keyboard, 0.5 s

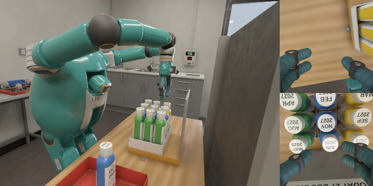R 116 171 690, 2 100 1, 35 -1 94, 45, tips 0 -31 145, 12 30 146, -12 32 147. L 151 196 910, 0 100 0, -58 0 -81, 46, tips 0 32 145, 12 -31 146, -12 -31 146. Base. Camera 441, 1 23 97, 100 -5 0

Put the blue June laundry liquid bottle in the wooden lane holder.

R> a62 r95 s6 k1 middle 0 -1 0
